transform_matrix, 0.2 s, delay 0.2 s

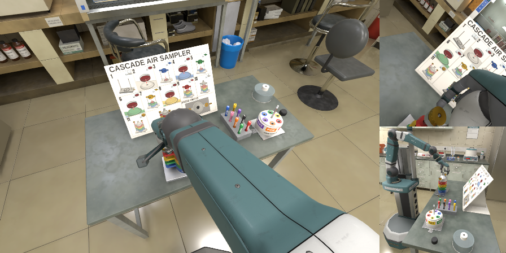R -10 531 972, 0 0 -100, -10 99 0, 16, tips 11 26 124, 19 70 125, 7 44 69. Base. Head 70 52. Camera -34 244 1422, 21 58 -79, 94 -34 0
matrix: -0.995 -0.103 0.000 -0.010 -0.103 0.995 -0.001 0.531 0.000 -0.001 -1.000 0.972; gripper: 0.016; thumb: 0.011 0.026 0.124; index: 0.019 0.070 0.125; middle: 0.007 0.044 0.069
base: 0.000 0.000 0.000
head: 1.221 0.907

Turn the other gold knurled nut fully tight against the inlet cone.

matrix: -0.995 -0.102 0.001 -0.010 -0.102 0.995 -0.001 0.531 -0.001 -0.001 -1.000 0.972; gripper: 0.000; thumb: 0.005 0.042 0.123; index: 0.027 0.055 0.122; middle: 0.007 0.044 0.068
base: 0.000 0.000 0.001
